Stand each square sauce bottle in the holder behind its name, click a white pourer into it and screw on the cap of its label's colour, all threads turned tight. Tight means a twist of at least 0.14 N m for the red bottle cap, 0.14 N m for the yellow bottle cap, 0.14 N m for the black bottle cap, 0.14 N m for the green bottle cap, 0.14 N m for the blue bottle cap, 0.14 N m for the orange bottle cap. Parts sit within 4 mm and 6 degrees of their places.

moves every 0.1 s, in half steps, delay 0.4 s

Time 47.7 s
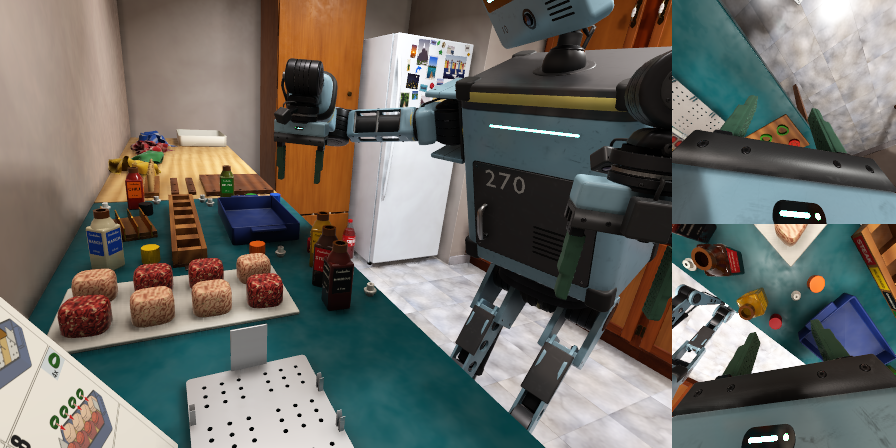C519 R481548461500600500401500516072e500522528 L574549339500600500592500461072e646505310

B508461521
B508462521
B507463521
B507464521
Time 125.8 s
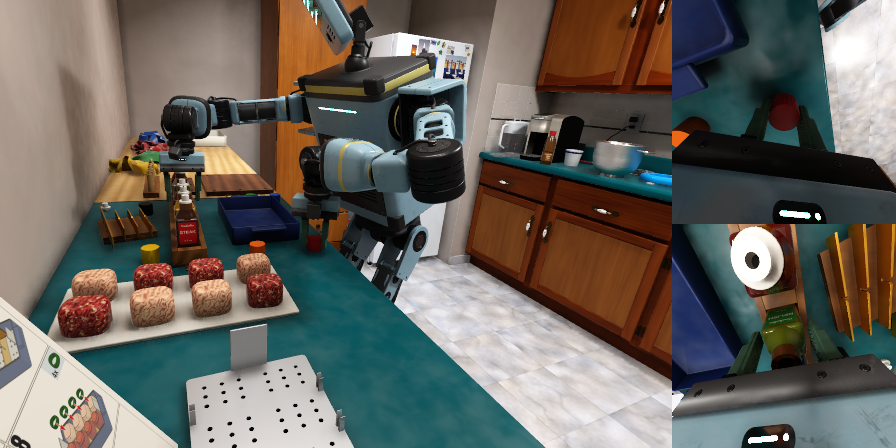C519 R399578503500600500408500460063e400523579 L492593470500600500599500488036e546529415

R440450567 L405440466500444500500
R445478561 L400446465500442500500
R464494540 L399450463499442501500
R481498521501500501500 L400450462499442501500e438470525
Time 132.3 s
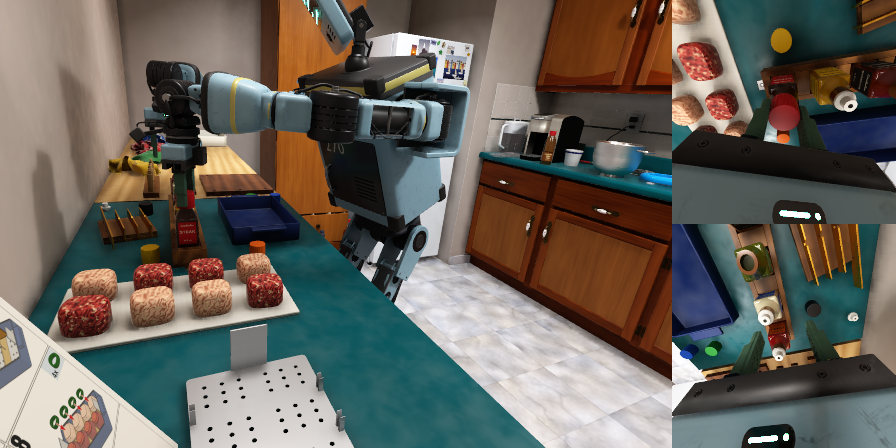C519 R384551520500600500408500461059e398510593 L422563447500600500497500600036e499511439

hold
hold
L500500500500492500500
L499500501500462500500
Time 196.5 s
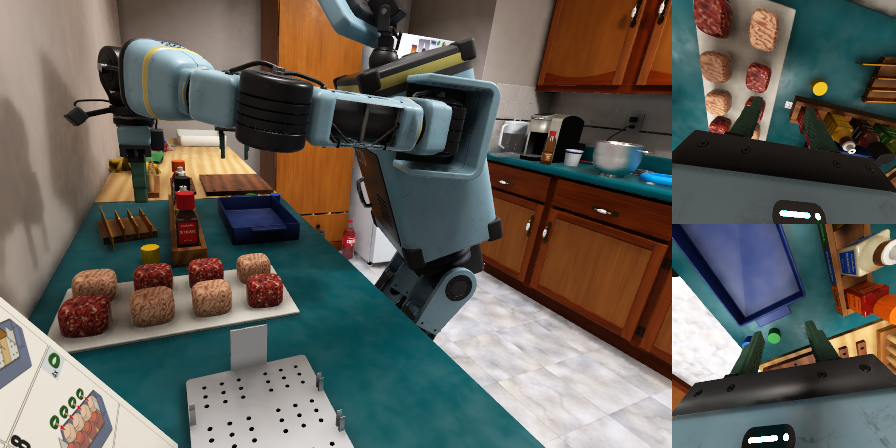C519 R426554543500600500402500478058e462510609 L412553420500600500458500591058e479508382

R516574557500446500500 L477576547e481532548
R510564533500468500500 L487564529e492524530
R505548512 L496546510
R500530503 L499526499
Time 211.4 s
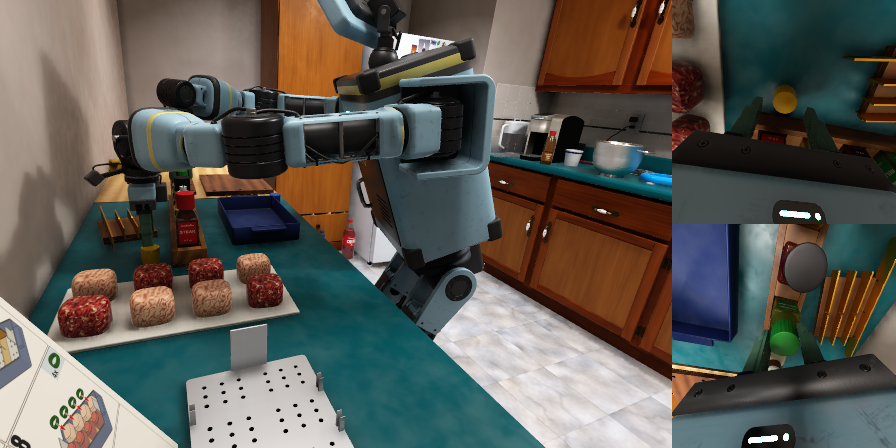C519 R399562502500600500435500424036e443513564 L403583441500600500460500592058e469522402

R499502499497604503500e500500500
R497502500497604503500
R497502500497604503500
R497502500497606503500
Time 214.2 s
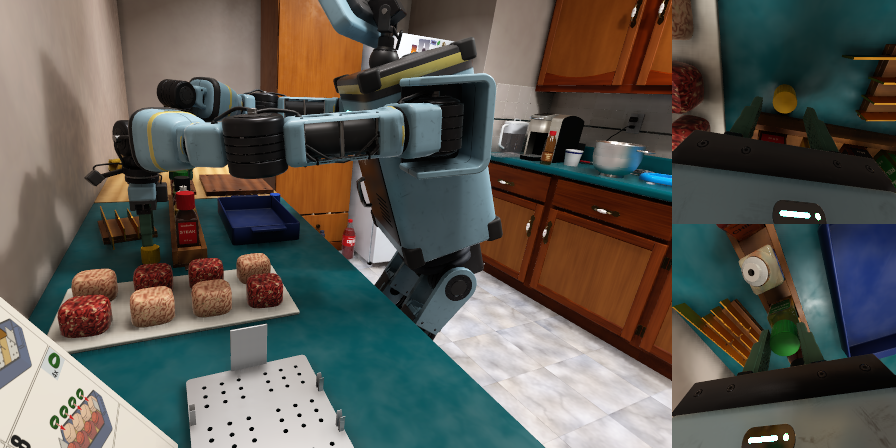C519 R399563503500600500597500525036e443515564 L403584441500600500461500592058e469522402

L499506501500498500500
L500502500500496500500
hold
hold
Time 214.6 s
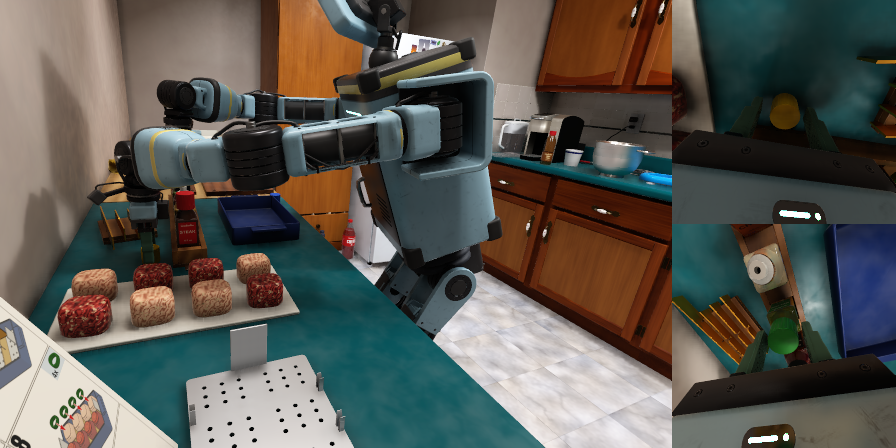C519 R398563503500600500595500530048e443516564 L403593441500600500463500593058e469527404

hold
L500500500500500500494
hold
hold
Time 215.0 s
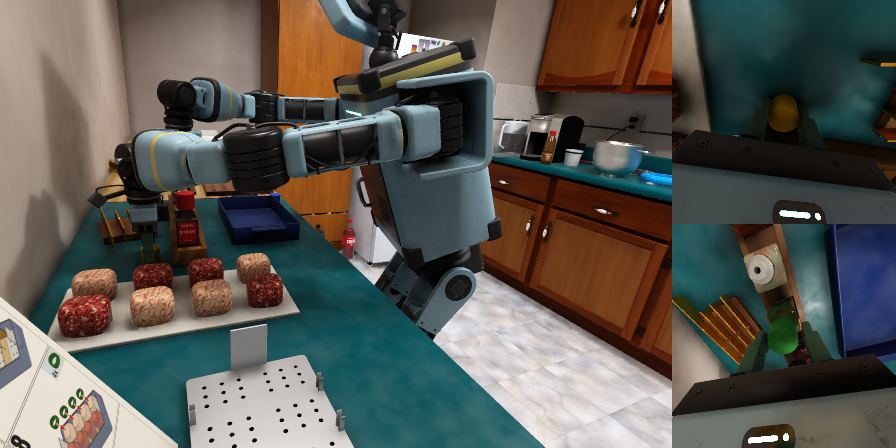C519 R398563503500600500595500531048e443516564 L403594441500600500461500592036e469528404

R500482500e499484499 L500482500
R501458501e497472497 L500458500
R505424507e499458501 L500422500
R515404519500498500500 L503398503500496500500
R535414548500480500500 L503390505500480500500e498442490
R555448573501458499500e521466588 L508406509500458500500e497448495
R560492586503436497500e527484602 L508436509500430497500
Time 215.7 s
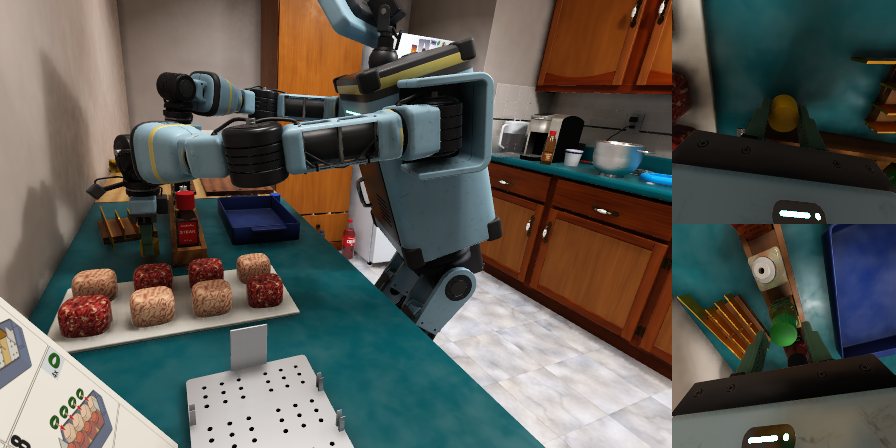C519 R399557503500600500595500531048e443513564 L403588441500600500461500592036e469526403

R560522583503418497500e533508602 L503462508500408497500
R560544577503408497500e537528594 L503480505500398497500
R557548575501406499510e542530588 L503478505500396500500
R557550575501408496500e546530584 L505480507500398500500
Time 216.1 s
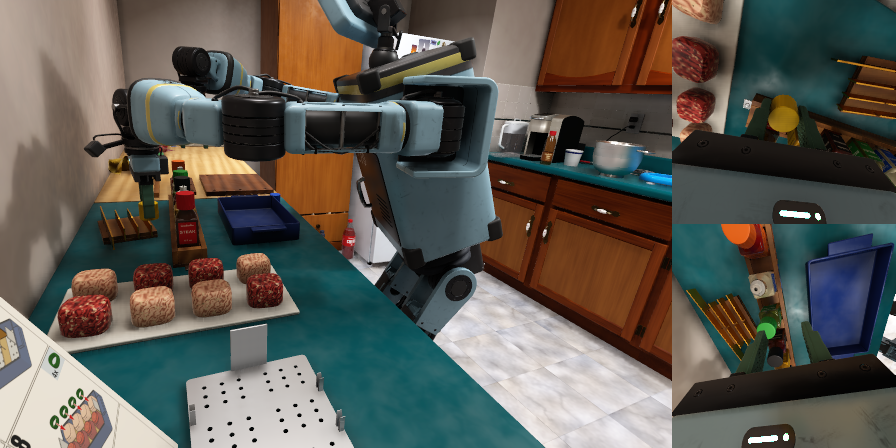C519 R405542512500600500590501545048e445504575 L403569442499600500447500585036e469515401

R558552576501408496500e551528581 L505484507500396500500
R557550578503408497500e558524579 L505482510500396500500
R555550576501408499500e562520572 L505480510500396497500
R557550575501408499500e568518568 L508484509500396497500
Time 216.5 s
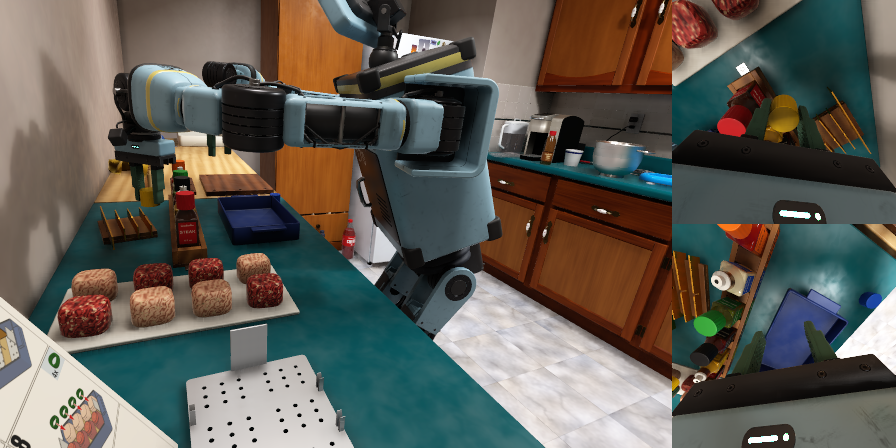C519 R420550531499600500537501593058e453508595 L404561444500600500402500520036e469511401

R557550575501408499500e575514567 L508484509501396499500
R555548573501408499500e579508562 L508484512500396500500
R557550575503408497500 L509486514500394500500
R557552578501420499500 L509488516499394499500
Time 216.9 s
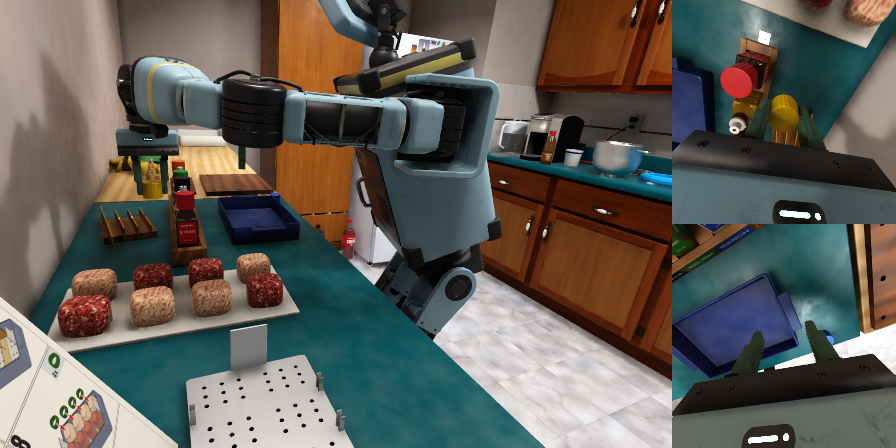C519 R432561547500600500470500596058e465513612 L406558446500600500416500446036e469510401

R555552573501438499500 L508486515501396499500
R543546554501462499500 L509492516501396499500
R523536531 L511494515500396500500e500494503
R509524514 L511494515499396499500e500492503
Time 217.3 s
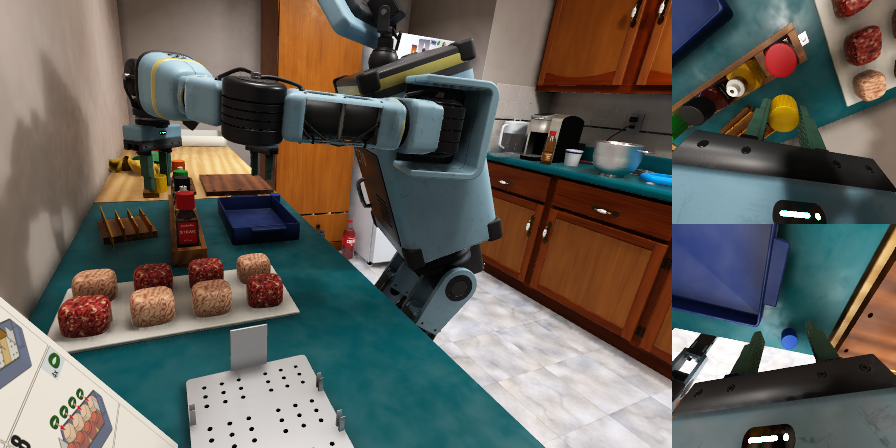C519 R444571563500600500418500557058e482515626 L407555448500600500478500403036e468509402

R502516504500500500500 L511492515501396499500e497494503
L511496518501396499500e499502504
L511490518500396500500e499496504
R500500500 L511496518499396499500e499498507
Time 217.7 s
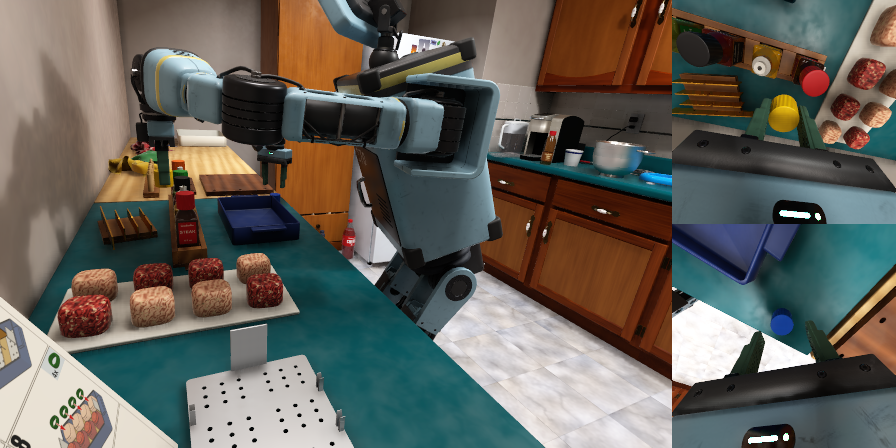C519 R452580573500600500407500536058e497515633 L409552452500600500552500414036e468508403

L511498518500402497500e497500506
R500500500 L513492522500418500500
L515496522500440500500
L511502518500466500500
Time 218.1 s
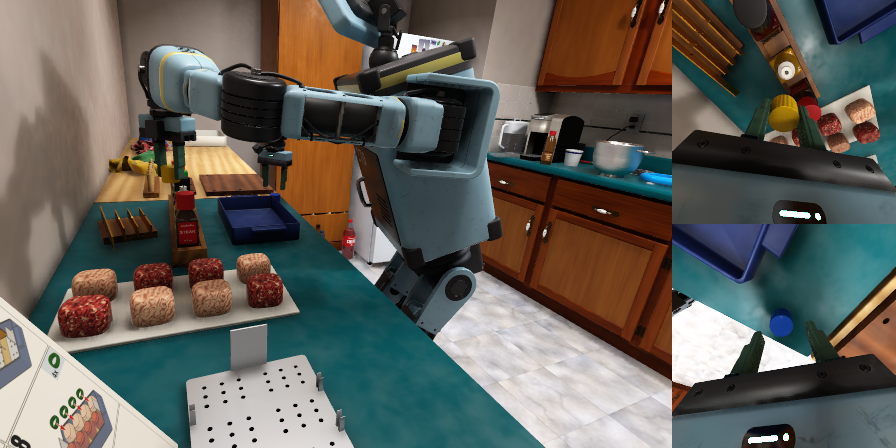C519 R452582574500600500407500536058e498515633 L412551455500600500597500475036e468507403

L506516508
L503518503
L500510500
hold
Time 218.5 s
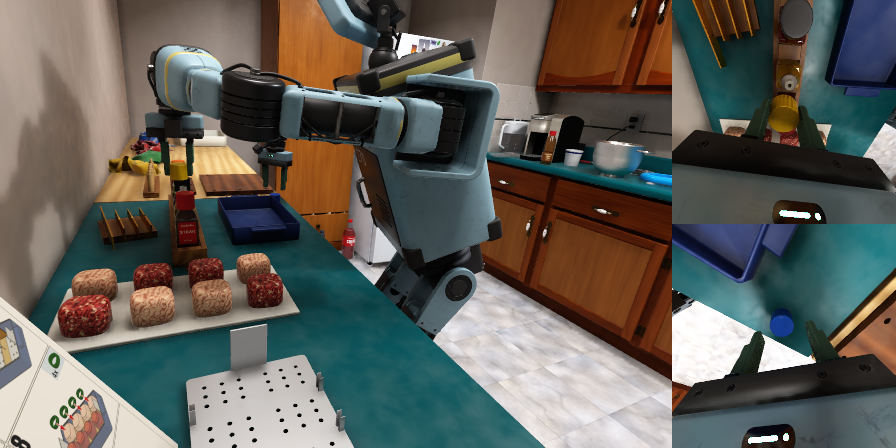C519 R452582574500600500407500536058e498515634 L415550460500600500596500528036e467507405

hold
hold
L495506512
L491512522
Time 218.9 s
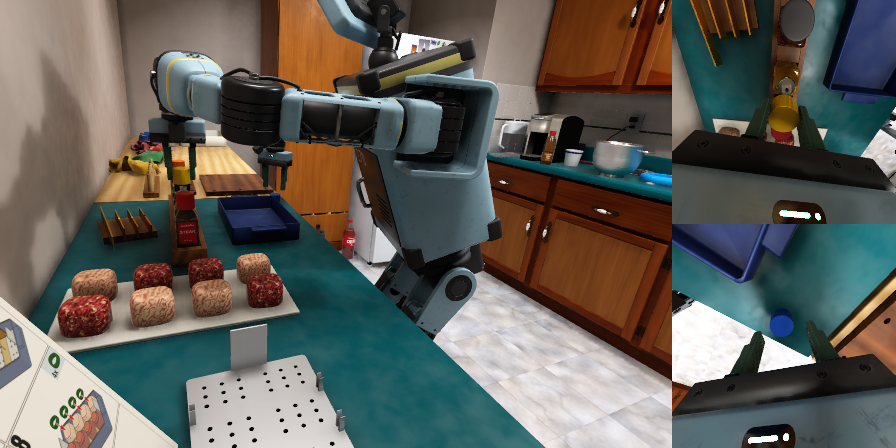C519 R452582574500600500407500536058e498515634 L415553461500600500595500530036e467509405

L493520523
L497524519
L499526510
L499524504
L499520501
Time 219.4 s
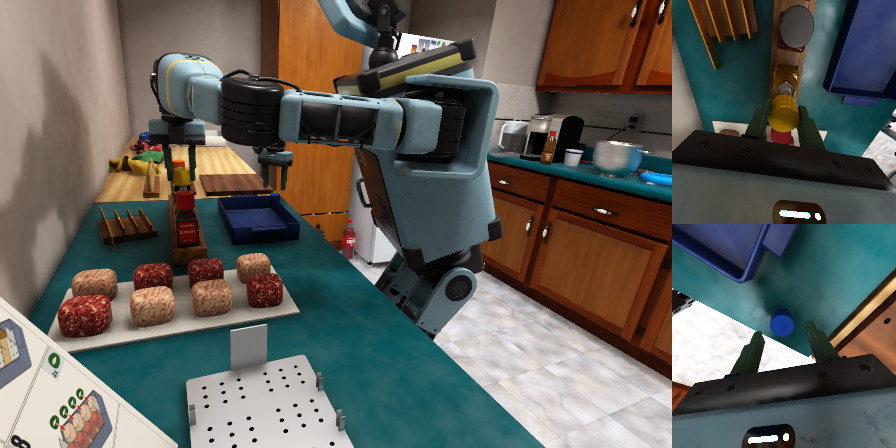C519 R452582574500600500407500536058e498515634 L414554463500600500595500530036e467510407

L500518500
L500512500
L500508500
hold
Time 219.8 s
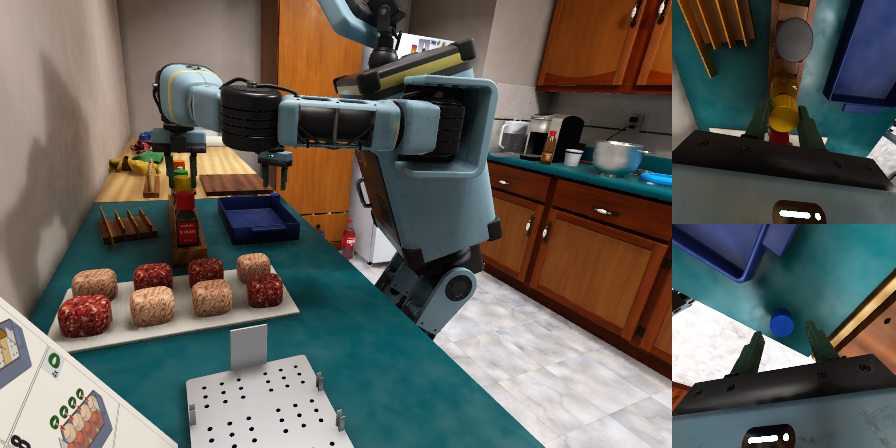C519 R452582574500600500407500536058e497515634 L414559465500600500595500530036e466512409

hold
L499504499500532500500
L501504499500566500500e501494499
L501504499500590500500
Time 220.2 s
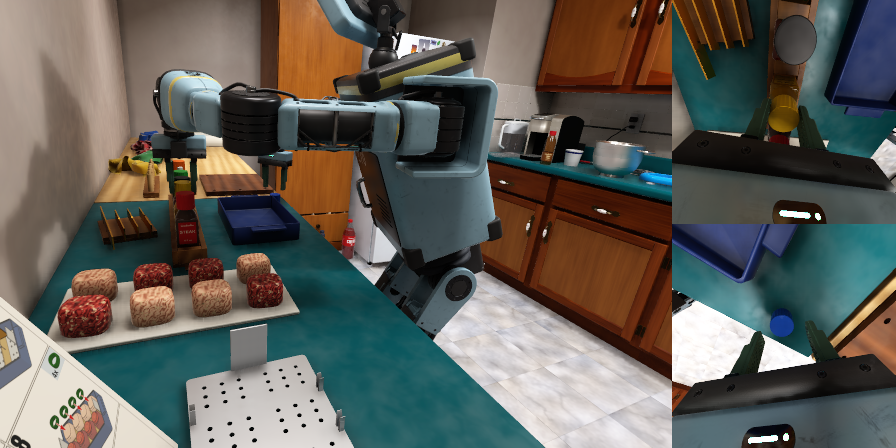C519 R452582574500600500407500536058e498515634 L414562466500600500595500530036e466514409

L501504499501604501500
L499504499501610501500
L499504499501612501500e499496499
L499504499500612500500
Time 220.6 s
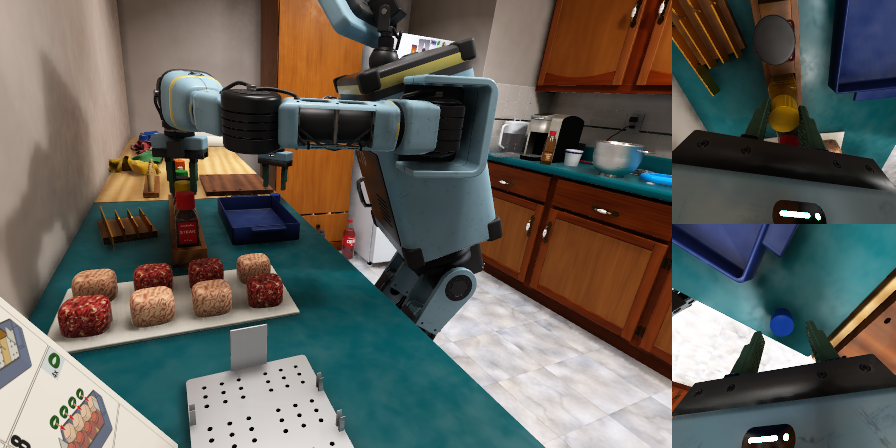C519 R452582574500600500407500536058e498515633 L414562466500600499600500499036e466513410

L499504499500614500500
L499504499501612501500e501498496
L499504499501612501500
L499504499501612501500
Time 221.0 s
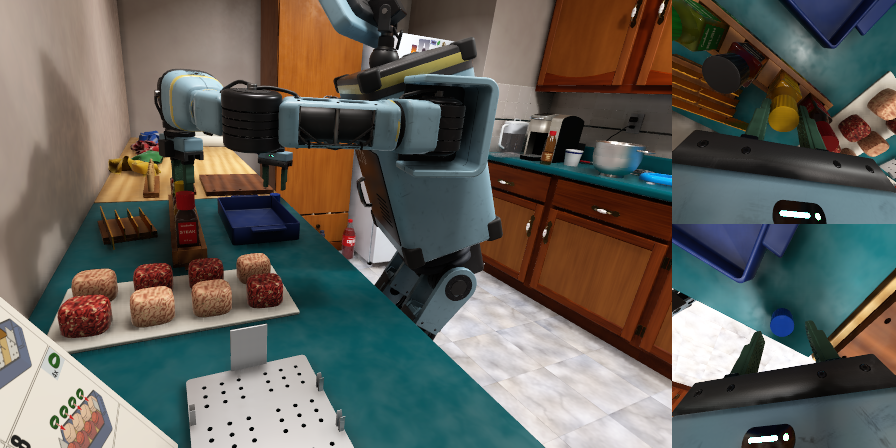C519 R452582574500600500407500536058e497515633 L414562465500600499568499427036e466513409

L499504499501612501500
L499504499501614501500e501496493
L499504499500612500500
L499504499500612500500
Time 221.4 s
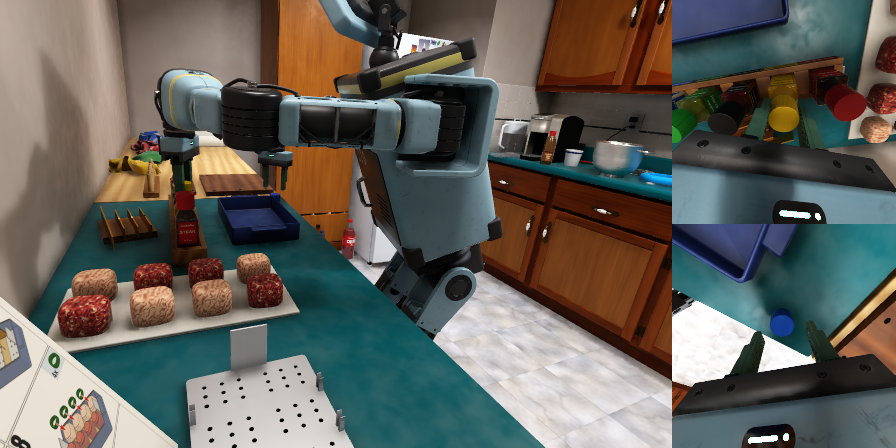C519 R452582574500600500407500536058e497515633 L414562465500600499493499400036e466512409

L499504499501614501500
L499504499501612501500e501498499
L497504500500612503500
L497504500499612501500
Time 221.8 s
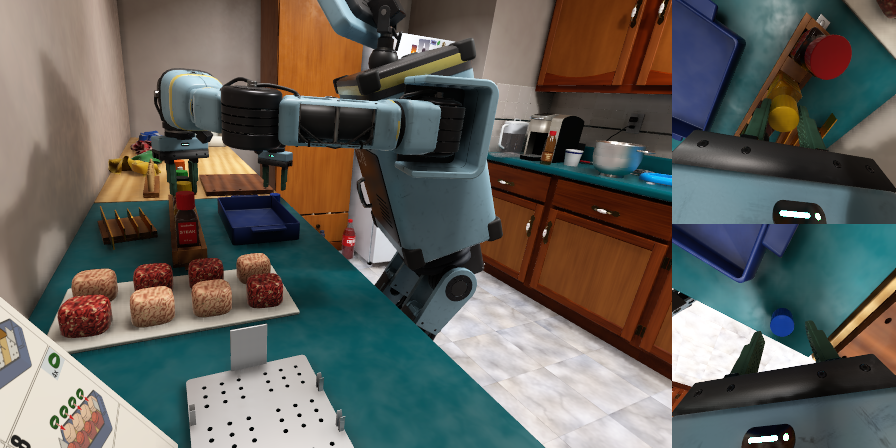C519 R452582574500600500407500536058e497516634 L414562465500600500422500438036e466512408

L497504500500612500500
L497504500501612501500e499496499
L499504499501612501500
L499504499501612501500
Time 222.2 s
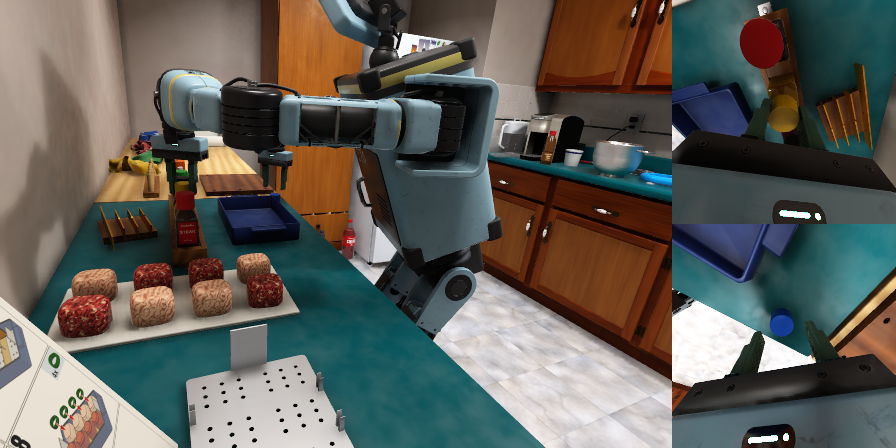C519 R452582574500600500407500536058e498515633 L414562465499600500400499506036e466512408

L497504500500610503500
L499504501500612503500e499498501
L499504501500612503500
L497504500501612501500
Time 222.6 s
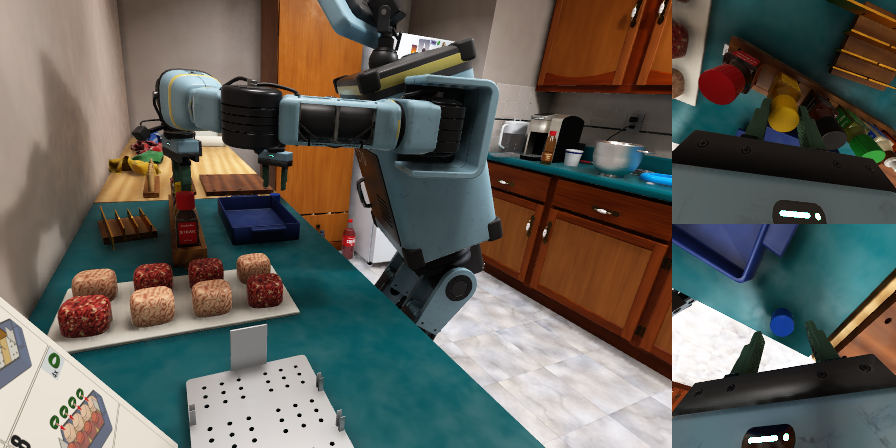C519 R452582574500600500407500536058e497515634 L414563465500600501445500583036e466512408

L497504500500604500500e501498501
L500504500501566501500
L499504499501524501500
hold
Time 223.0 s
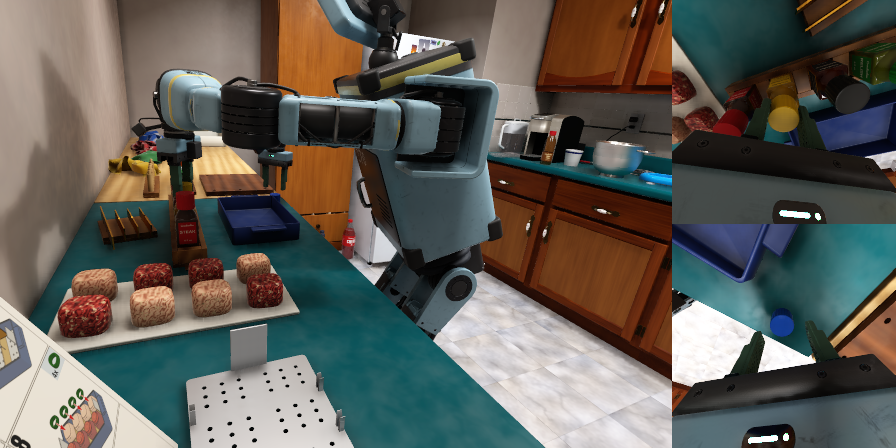C519 R452582574500600500407500536058e498515634 L414563465500600500513500599036e466512409

L499504499499500501500
hold
L499500499500500500500
L499500499
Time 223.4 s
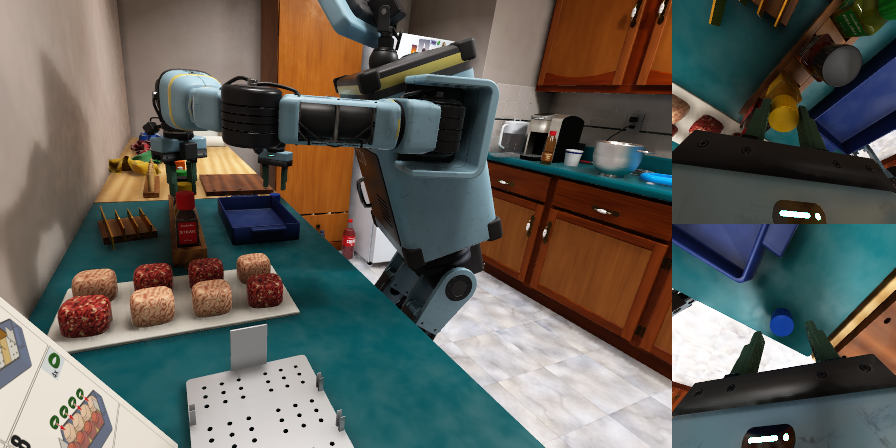C519 R452582574500600500407500536058e498515634 L414563465501600501560499580036e466511409

hold
hold
L500500500500500500512
hold
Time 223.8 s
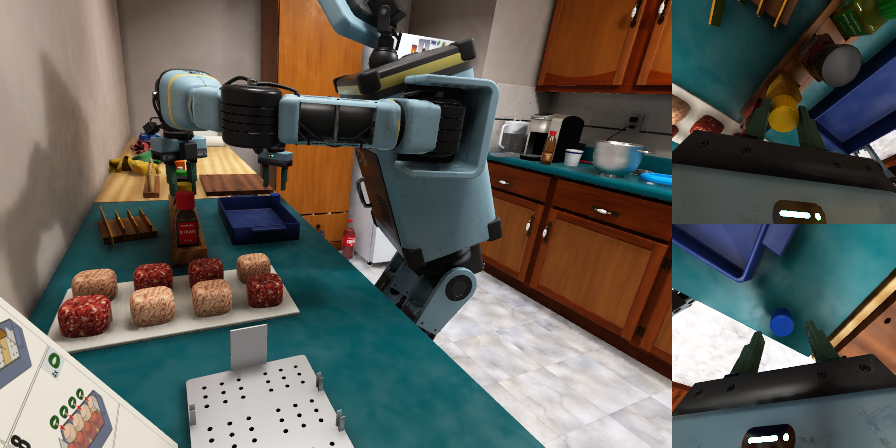C519 R452582574500600500407500536058e498515634 L413563465501600501560499580036e466511409

hold
hold
L500500500500496500500
L500502500499470501500
L500504500499434501500
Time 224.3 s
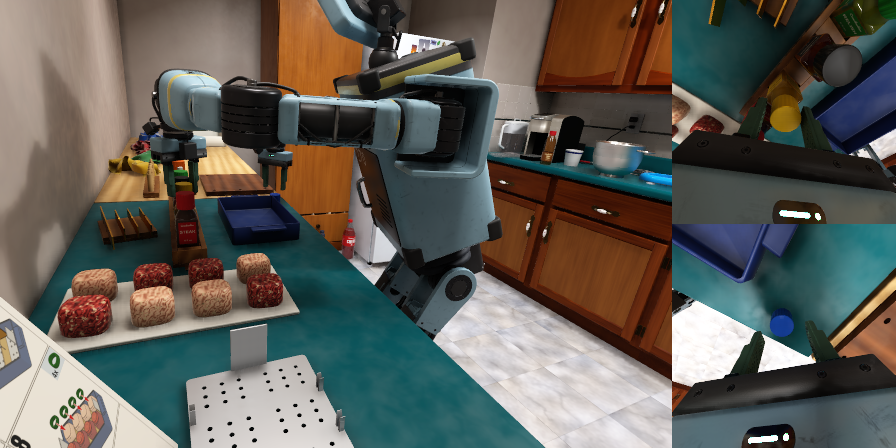C519 R452582574500600500407500536058e497515634 L413563465501600501560499580047e466511409

L500502500500408500500
L499500499501394499500e500498500
L499500499500388500500
L499500499499388499500
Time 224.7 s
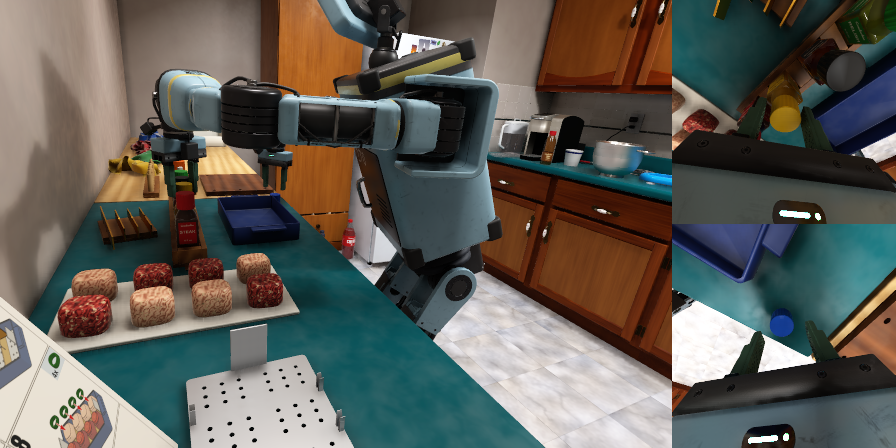C519 R452582574500600500407500536058e498515634 L414563465500600500547500588048e466511409

L501502499500388497500
L501500499501386499500e500498497
L501500499500386500500
L500500500499388499500
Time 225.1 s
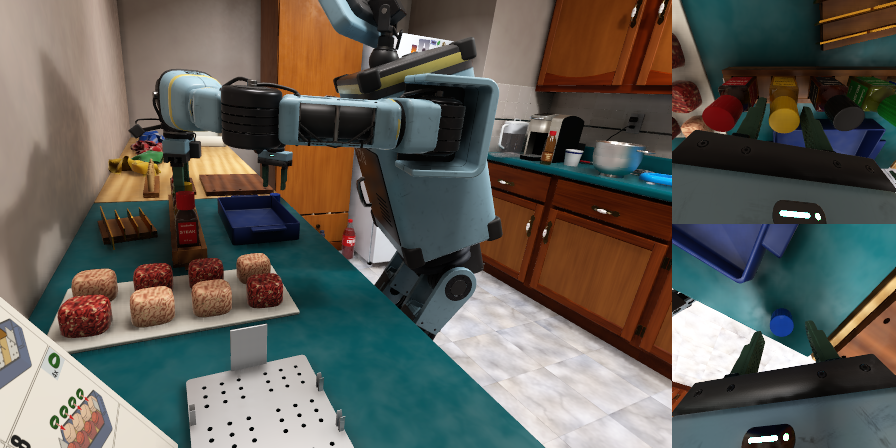C519 R452582574500600500407500536058e498515633 L413563465499600500471499596048e466512408

L501502501499388499500
L501500501500388500500e499498499
L503500500500388500500
L501500499501386499500
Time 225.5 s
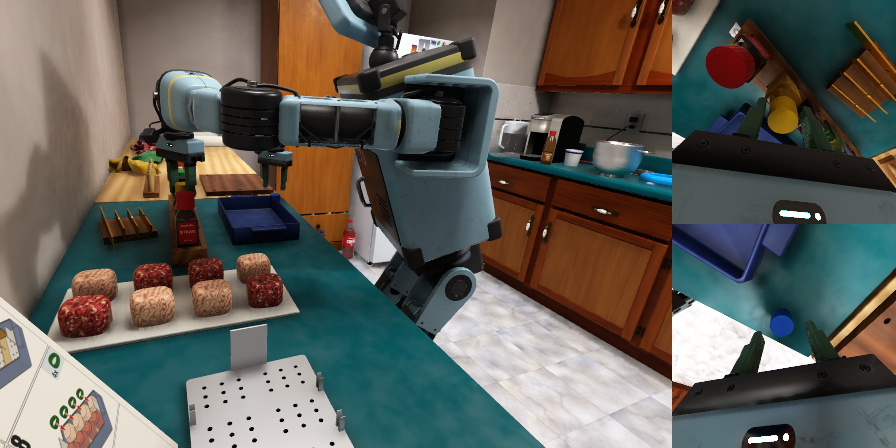C519 R452582574500600500407500536058e497515633 L413563465499600501410499543048e466512408

L500500500501386499500e500498500
L500500500499388499500
L501500501499388499500
L500500503500386500500
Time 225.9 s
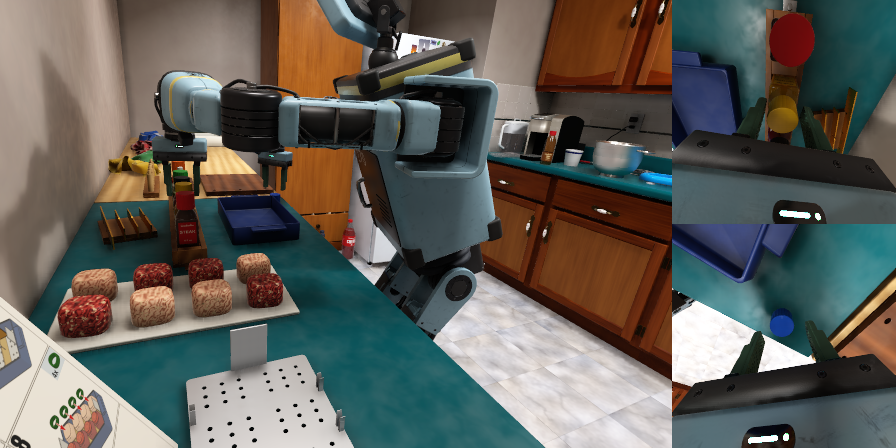C519 R452582574500600500407500536058e497515634 L414563465499600500407499463048e466512408

L500500503500386500500e500500503
L501500501501388499500
L500500500501400499500
L500502500499414499484
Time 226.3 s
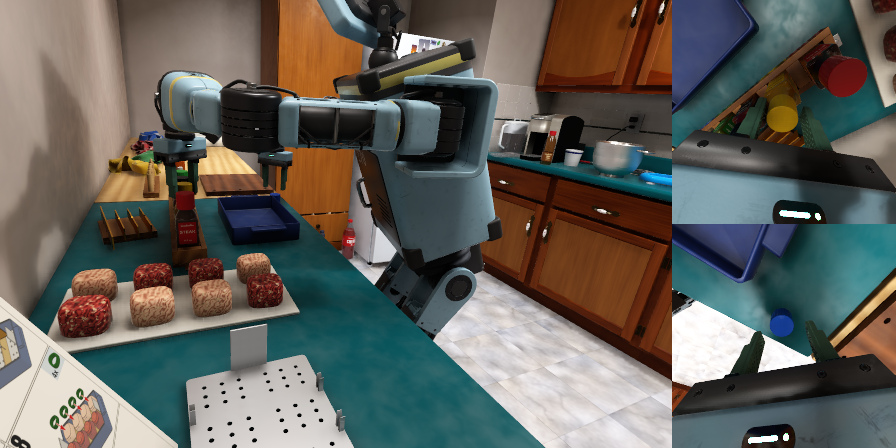C519 R452582574500600500407500536058e498515634 L414563465500600499466499406048e466513408

L499500501500444500500
L499500501500478500500
L500500500500496500500
hold
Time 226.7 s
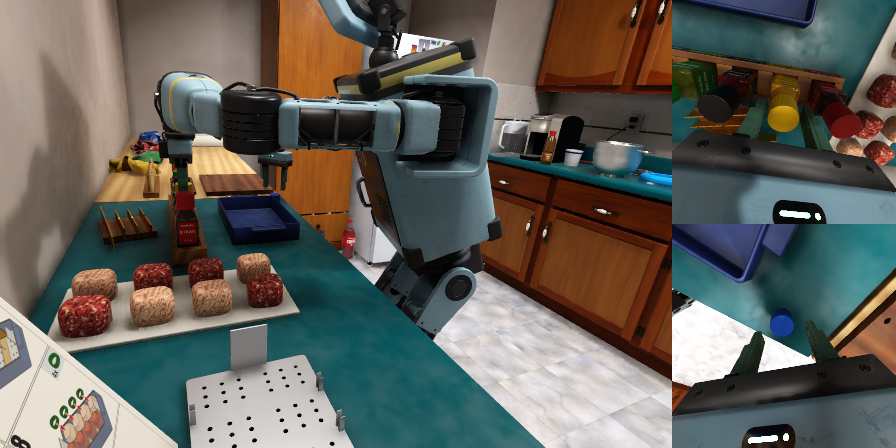C519 R452582574500600500407500536058e497515633 L414563465500600500534500406048e466513409

L501500499500500500494
hold
L500500500
hold
L500500500500502500500
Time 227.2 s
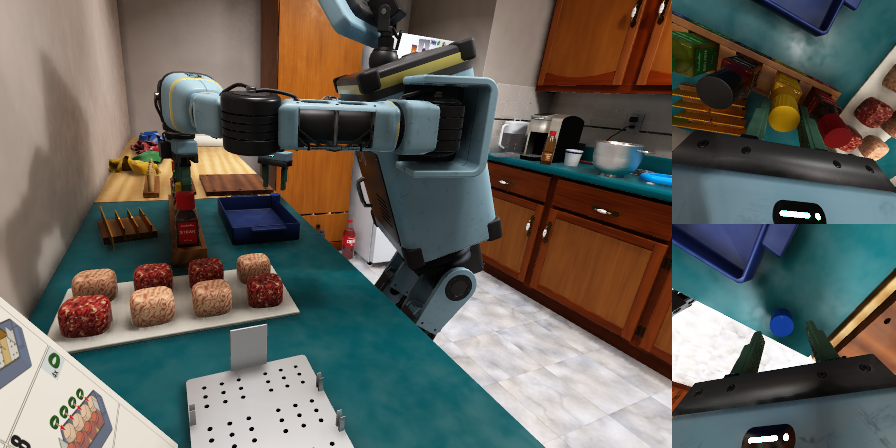C519 R452582574500600500407500536058e497515633 L414563465500600499556499417036e466514409

L500500500500526500500e500492497
L500500500500556500500
L500500500501582501500
L500500497501596501500
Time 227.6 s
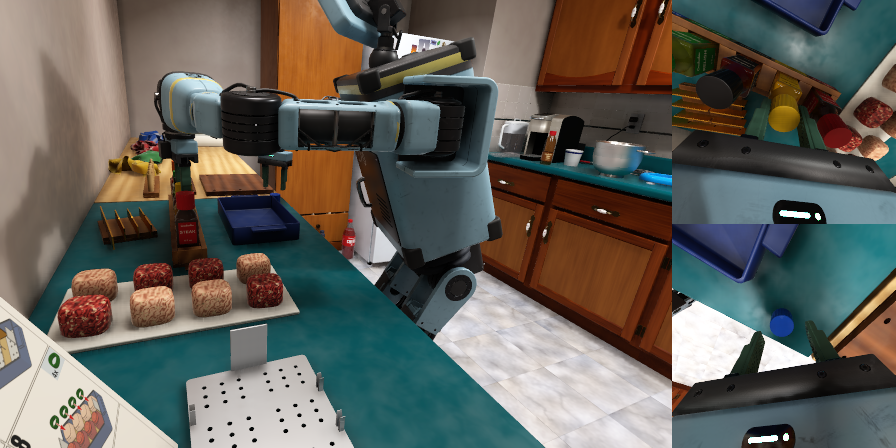C519 R452582574500600500407500536058e498515633 L414563465500600499556499417036e466514409

L500500497500604500500e501496499
L499502499499608501500
L499502499499608501500
L499502499500608500500e501496499
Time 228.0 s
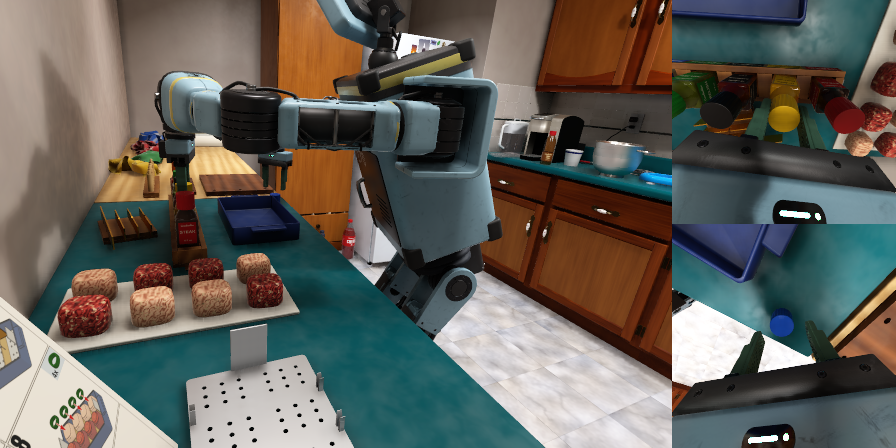C519 R452582574500600500407500536058e498516634 L414563465500600499523499403036e466513409

L499502499501608501500
L499502499500608503500
L499502499500608503500
L497502497499606501500e500494500
